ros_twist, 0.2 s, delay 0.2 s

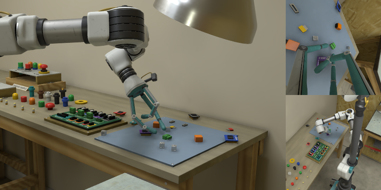R 495 -472 37, 2 -71 -71, -86 -38 35, 52, tips 0 -27 199, -38 -22 123, -23 13 200. Base. Camera -448 -1244 418, 72 66 -22, 67 -74 2

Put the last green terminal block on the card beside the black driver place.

twist: {linear: {x: 0.001, y: -0.047, z: -0.023}, angular: {x: -0.01, y: -0.05, z: -0.02}}
gripper: {position: 0.052}
thumb: {thumb_x: 0.000, thumb_y: 0.000, thumb_z: 0.000}
index: {index_x: 0.000, index_y: 0.000, index_z: 0.000}
middle: {middle_x: 0.000, middle_y: 0.000, middle_z: 0.000}
cmd_vel: {linear: {x: 0.000, y: 0.000}, angular: {z: 0.00}}
